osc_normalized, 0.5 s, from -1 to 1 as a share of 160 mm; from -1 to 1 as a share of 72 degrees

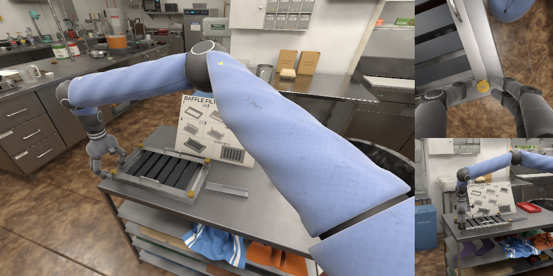R 760 306 62, 0 0 -100, -66 75 0, 39, tips 0 -36 179, 15 26 179, -15 26 178. Head -9 35. Camera 146 -13 633, 80 -12 -58, -15 -99 0

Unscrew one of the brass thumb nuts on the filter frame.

[-0.005, 0.007, 0.004, 0.003, -0.001, -0.750, 0.61, 0.000, 0.035, -0.009, 0.000, 0.000, 0.000, 0.000, 0.000, 0.000, 0.000, 0.000]
